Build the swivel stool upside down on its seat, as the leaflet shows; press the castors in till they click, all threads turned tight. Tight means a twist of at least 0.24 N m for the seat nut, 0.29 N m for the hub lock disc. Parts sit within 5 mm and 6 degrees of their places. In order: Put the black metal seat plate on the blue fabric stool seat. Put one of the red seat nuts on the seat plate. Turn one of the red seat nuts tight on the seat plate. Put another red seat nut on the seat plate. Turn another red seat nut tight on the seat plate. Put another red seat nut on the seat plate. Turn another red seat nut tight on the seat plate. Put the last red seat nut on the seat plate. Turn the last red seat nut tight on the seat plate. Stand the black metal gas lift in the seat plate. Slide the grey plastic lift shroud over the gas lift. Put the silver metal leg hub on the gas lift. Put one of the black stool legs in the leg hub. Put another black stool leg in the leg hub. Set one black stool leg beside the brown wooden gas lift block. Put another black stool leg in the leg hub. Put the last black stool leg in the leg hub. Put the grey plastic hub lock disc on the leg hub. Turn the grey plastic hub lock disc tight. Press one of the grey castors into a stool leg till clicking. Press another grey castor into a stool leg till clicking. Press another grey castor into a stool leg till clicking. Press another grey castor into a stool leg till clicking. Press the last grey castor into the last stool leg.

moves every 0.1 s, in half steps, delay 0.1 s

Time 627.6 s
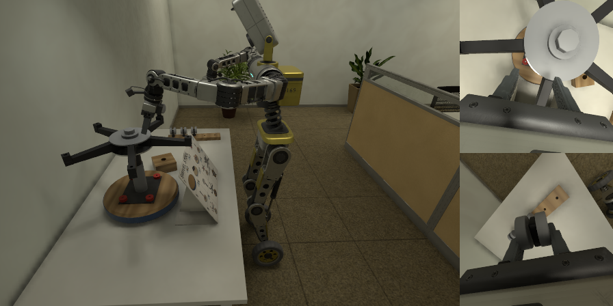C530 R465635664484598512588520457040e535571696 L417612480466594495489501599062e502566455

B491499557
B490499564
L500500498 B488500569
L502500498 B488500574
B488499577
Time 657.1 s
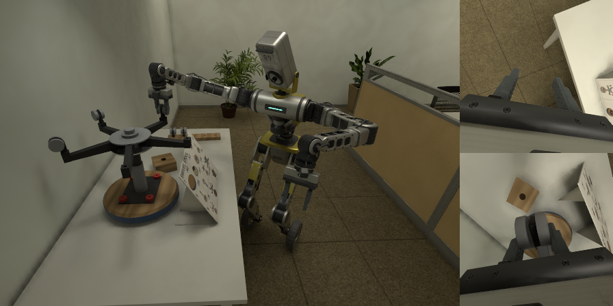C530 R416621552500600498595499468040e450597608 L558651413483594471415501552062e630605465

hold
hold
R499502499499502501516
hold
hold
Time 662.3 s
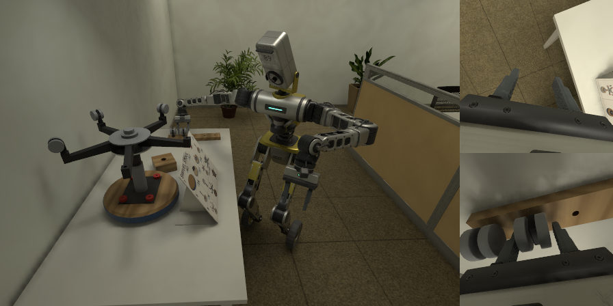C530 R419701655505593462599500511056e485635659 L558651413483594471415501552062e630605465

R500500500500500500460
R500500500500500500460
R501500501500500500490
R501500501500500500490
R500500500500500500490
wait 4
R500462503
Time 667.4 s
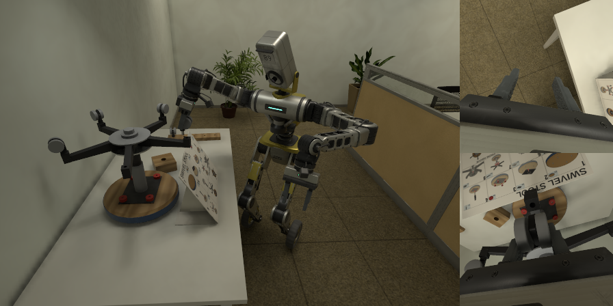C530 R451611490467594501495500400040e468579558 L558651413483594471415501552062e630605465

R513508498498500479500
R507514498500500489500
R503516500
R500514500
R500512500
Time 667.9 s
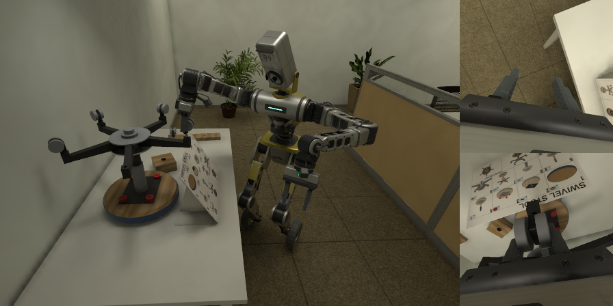C530 R453614489479598500495499400040e467582558 L558651413483594471415501552062e630605465

R501512499500500503500
R503512500500500508500
R504512501501500514500
R504512501501500517500
R504514498499500516500
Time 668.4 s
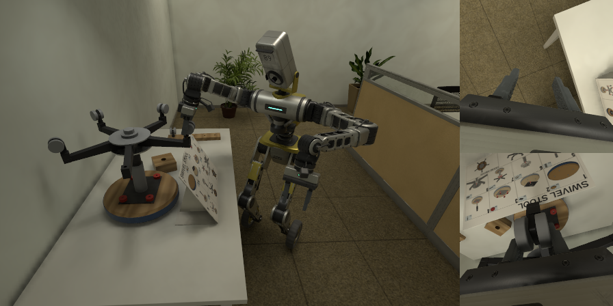C530 R454618489472596500495499400040e466583559 L558651413483594471415501552062e630605465

R507514498501500514500
R510516501503500511500
R507512501
R501506501
hold
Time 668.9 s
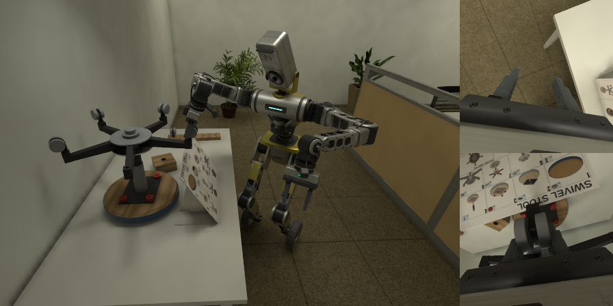C530 R456621489463593501495500400040e466583559 L558651413483594471415501552062e630605465

hold
R503516500502500504500e503498500
R506530500502500507500
R507534498500500508500
R503532500502500507500
R500532500502502504500
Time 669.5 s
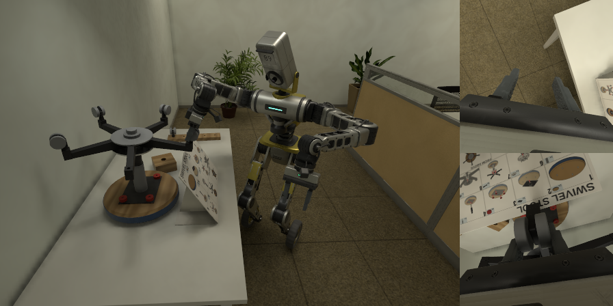C530 R458624489459591501496499400040e466583559 L558651413483594471415501552062e630605465

R499536501502500504500
R496534502503500503500
R496532502
hold
hold
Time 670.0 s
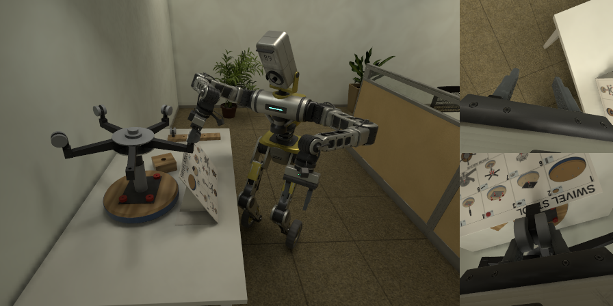C530 R459626489455590500495498400040e466583558 L558651413483594471415501552062e630605465

R493534502
R493538502
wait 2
R483512501504500490500
R475486501502500480500
R470468503502500474500
R475458504500500473500
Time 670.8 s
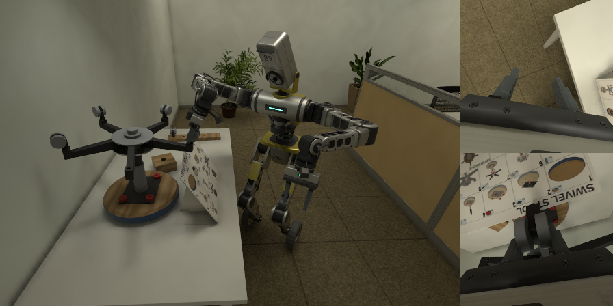C530 R457624489460592501495499400040e466584559 L558651413483594471415501552062e630605465

R483458504499502477500
R485464502499502483500
R493476502
R501490501501500496500
hold
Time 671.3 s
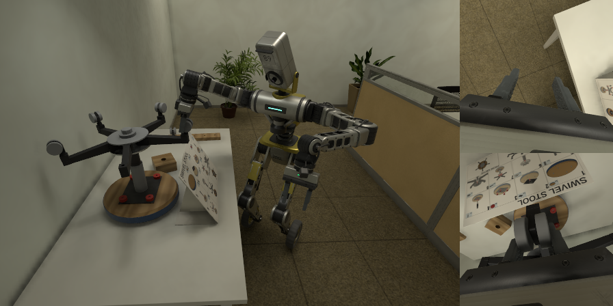C530 R452614489475597500495499400040e467582558 L558651413483594471415501552062e630605465

hold
R505504529501484501500e479492538
R508510562502470504500
R505514578502464504500
R499514575500462506500
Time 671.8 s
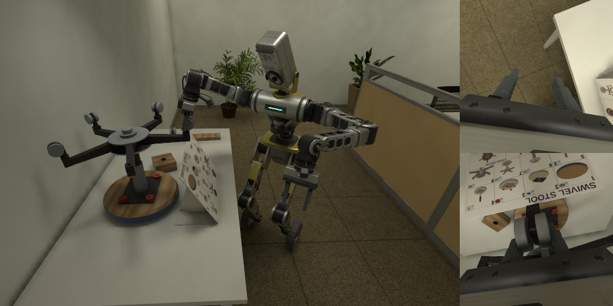C530 R453616498473596496510499400040e462581567 L558651413483594471415501552062e630605465

R495514574500462506500
R489512574502464504500
R483512574502464504500
R478514572499464504500
R469510569500464503500
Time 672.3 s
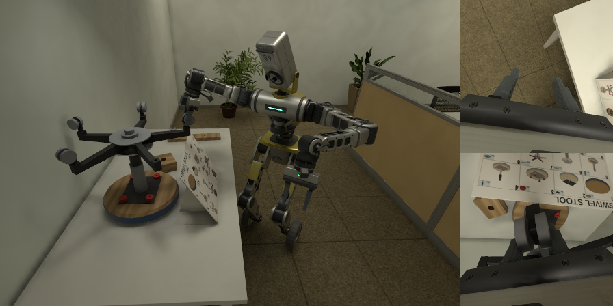C530 R449620518471595485544499410040e452588591 L558651413483594471415501552062e630605465

R462504565501464499500e496530581
R456502563501464499500
R451502559501464499500
R447500555501464499500
R443500551503464500500
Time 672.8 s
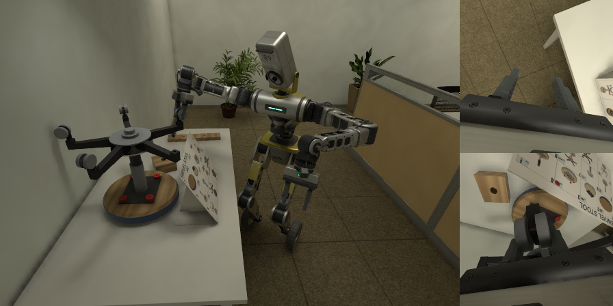C530 R437620536477594475572499430040e451598613 L558651413483594471415501552062e630605465

R440502545503464500500
R437502542503464500500
R434502537503464500500
R436502531503466500500
R461504519503478500500
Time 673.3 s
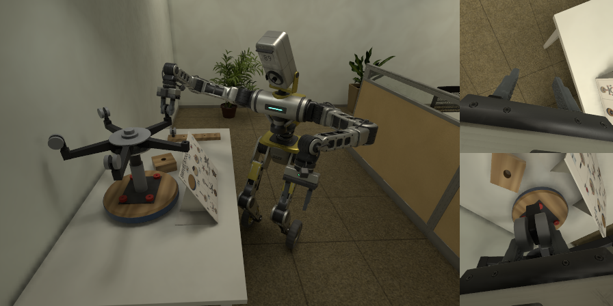C530 R420620547486594469591500459040e452604622 L558651413483594471415501552062e630605465

R487504505
hold
R501502499
hold
R501502499503500500516
hold
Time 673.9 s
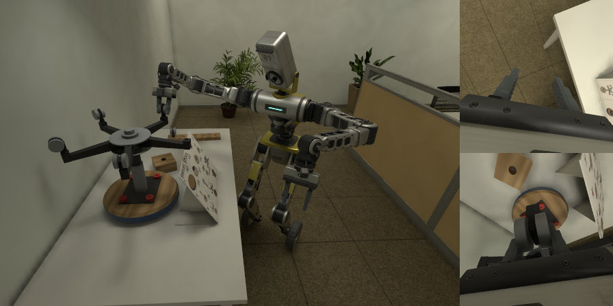C530 R417620549488594468593500464040e452604622 L558651413483594471415501552062e630605465

hold
hold
hold
hold
R503466511
R510440528499504499500
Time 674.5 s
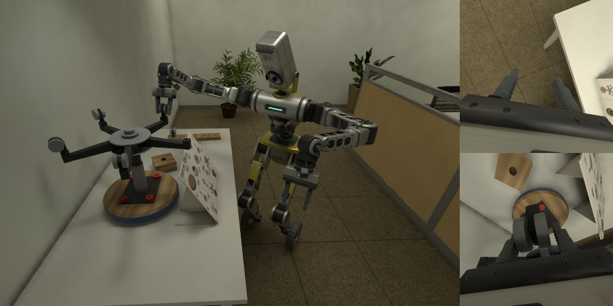C530 R417621549488594469593500464056e452604622 L558651413483594471415501552062e630605465

R522460553498524490500
R529500575499546483500
R530530585499556480500
R533548585501556479500
R533554585502556480500
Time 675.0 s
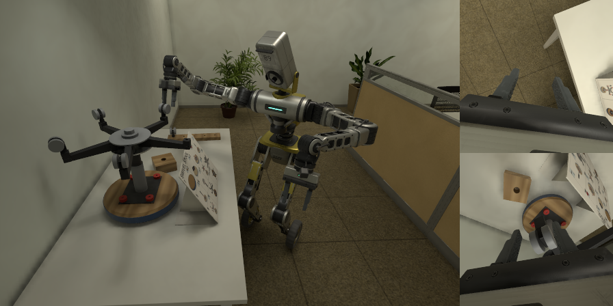C530 R423615564489595471579491439056e455608630 L558651413483594471415501552062e630605465

R533554585501558482500e539558558
R532554586501558482500e546556559
R526556587501556482500e553544557
R519556588502556483500e565524565
R514556589502558483500e572508566
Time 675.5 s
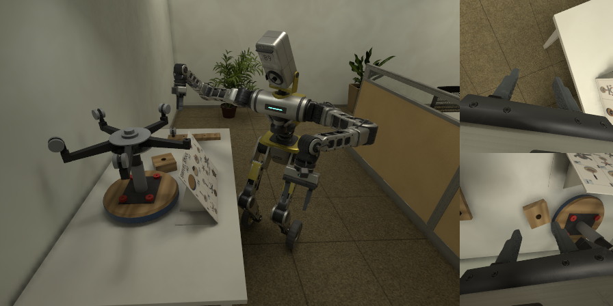C530 R431631588492597477533481408056e467623647 L558651413483594471415501552062e630605465

R502554589504558484500e572494558
R492554588502558486500e569476550
R482556587504558487500e566462544
R474554587504558487500e551458530
R465550585504558487500e530468517
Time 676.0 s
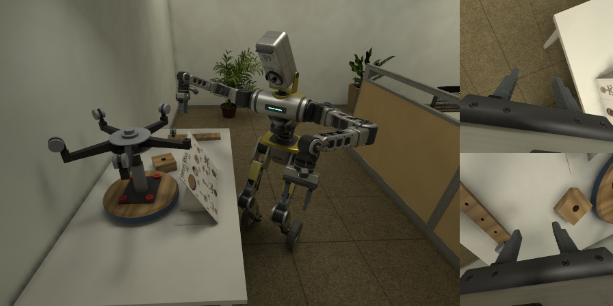C530 R431646613495598483476482405056e486619663 L558651413483594471415501552062e630605465

R457550582504558490500e507486504
R448548577505558491500e493498496
R445546574505558491500
R442546572505558491500
R441546573505560491500
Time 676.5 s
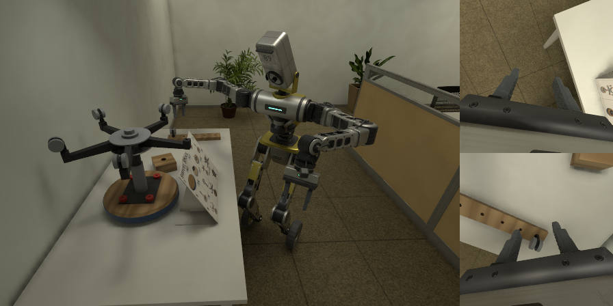C530 R418660635498599488427490432056e488615663 L558651413483594471415501552062e630605465

R439546572507560493500
R439548569505556494500
R451560556507548495500
R466568537506538497500
R481544518503522500500
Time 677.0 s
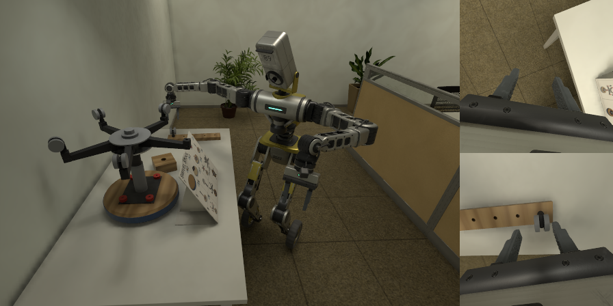C530 R403674654501600494402499479056e475615655 L558651413483594471415501552062e630605465

R492514503
hold
hold
hold
hold
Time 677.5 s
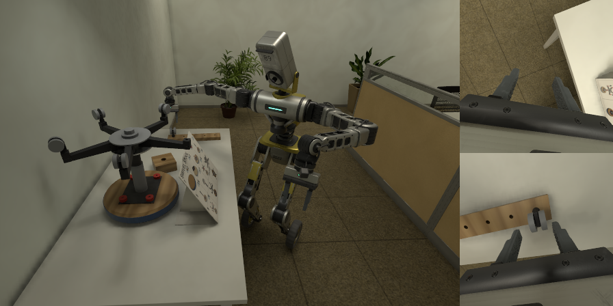C530 R401679656500600496401500489056e472616653 L558651413483594471415501552062e630605465

R500538497499500499500
R498576493496500499500
R497580492
R500568494
R500558497
